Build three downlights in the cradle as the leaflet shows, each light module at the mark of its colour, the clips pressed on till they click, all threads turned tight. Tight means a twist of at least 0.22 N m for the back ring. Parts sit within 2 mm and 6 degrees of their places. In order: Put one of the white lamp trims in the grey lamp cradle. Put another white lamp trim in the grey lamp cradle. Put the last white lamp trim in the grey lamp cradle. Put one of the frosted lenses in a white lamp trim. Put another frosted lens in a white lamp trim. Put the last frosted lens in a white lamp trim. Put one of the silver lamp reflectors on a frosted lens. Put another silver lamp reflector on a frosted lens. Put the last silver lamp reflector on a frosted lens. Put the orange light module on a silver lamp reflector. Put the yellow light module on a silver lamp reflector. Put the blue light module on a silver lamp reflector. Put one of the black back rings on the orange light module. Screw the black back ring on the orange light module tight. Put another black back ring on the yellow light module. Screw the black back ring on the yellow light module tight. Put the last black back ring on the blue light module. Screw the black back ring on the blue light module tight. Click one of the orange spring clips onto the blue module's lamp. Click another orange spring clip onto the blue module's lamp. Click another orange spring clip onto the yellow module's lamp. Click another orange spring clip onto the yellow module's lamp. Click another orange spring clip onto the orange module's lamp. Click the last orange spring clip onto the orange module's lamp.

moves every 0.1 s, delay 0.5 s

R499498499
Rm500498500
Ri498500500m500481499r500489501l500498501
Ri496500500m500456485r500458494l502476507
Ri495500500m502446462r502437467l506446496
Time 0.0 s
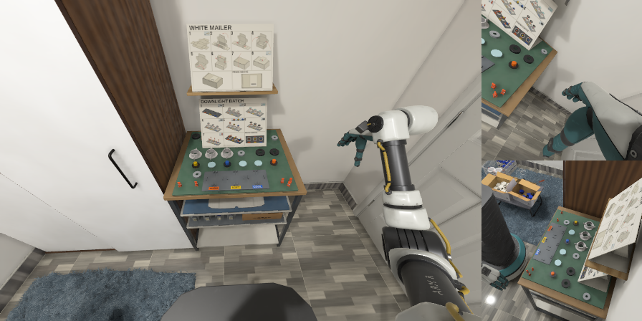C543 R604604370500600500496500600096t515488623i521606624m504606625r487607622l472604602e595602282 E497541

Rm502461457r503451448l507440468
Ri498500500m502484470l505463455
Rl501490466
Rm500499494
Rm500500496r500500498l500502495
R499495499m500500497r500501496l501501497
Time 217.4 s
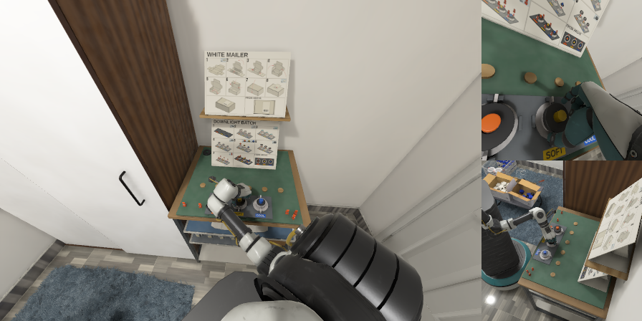C542 R498677371500600500539500592042t515507625i515586626m506543572r490541563l478540556e530638281 E457542

R498498499500453501500
R499498499500469501500
hold
hold
hold
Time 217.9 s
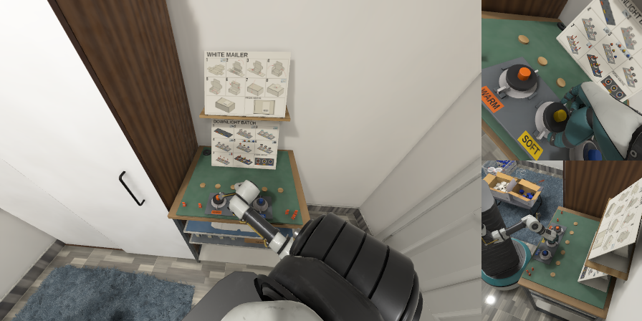C542 R498677371501600500463500593042t515507625i515586626m506544574r490541565l478540559e555633284 E457542

hold
hold
hold
R499500501
hold
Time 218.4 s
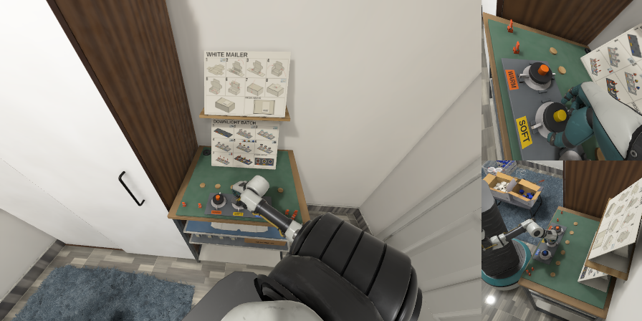C542 R498677370500600500439500580042t515507625i515586626m506544574r490540566l479540559e563629288 E457542

hold
hold
Rt500504500i500496500
R499499499500502500500
R499499499500505500500i500496500
R499499499500511500500t500499500i500495500
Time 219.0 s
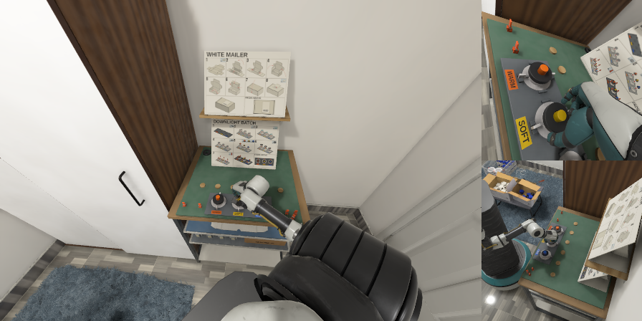C542 R498677371500600500440500580042t515507625i515586626m506544574r490540566l479540559e562629288 E457542

R499498500500528499500
R500499500500546499500t500501500i500498500
R500500499500556500500t500508499i500493499m500500499r500500499
R500500499500558500500t501514499i501488498m500500497r500500497l500500497
R500499499500559499500t502515499i501486498
R500499500500559499500t502516499i501484498m500500497r500500497
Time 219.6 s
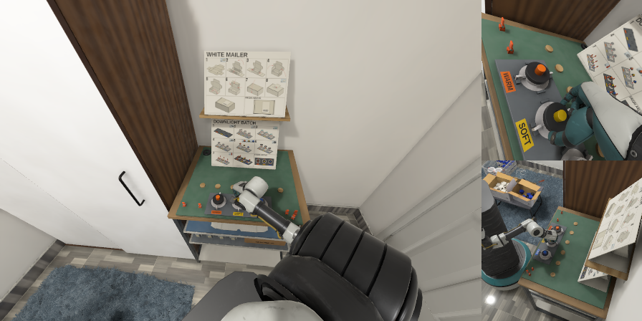C542 R497677371500600500463500593038t515509625i515580626m506544574r490540566l479540559e558632285 E457542

R499499500500559499500i501485498m500500497r500500497l501501498
R500500500500558499500m500500497l501501498
R500500499499559499500m500500497r500500497l500501498
R500499499499555499500
R499499499500537499500m500500497r500501497l500500498
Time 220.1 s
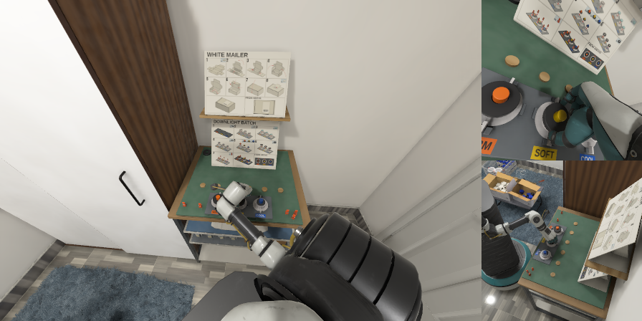C542 R498678371499600500557501582036t514510624i515578625m506544570r490540562l479540556e531638282 E457542

R500499499500516499500
Rt504516498m500500497r500501498l500501498
R500499499
hold
Rt501508500i501493500
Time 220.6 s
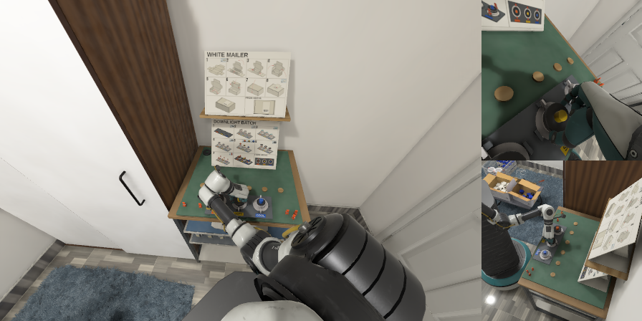C542 R499678370500600500599500517035t513511624i515579625m506544566r490541559l479541553e512632295 E457542

R500499499500499500500t499500500i500499500m500500501l500499501
R500498499t499498500i500502500
R500497499t500496500i500504500
R500497500500488500500t500496500i500504500
R500497500500468500500
R500498499500451500500t501500500i500503500m500500504r500499504l501499502
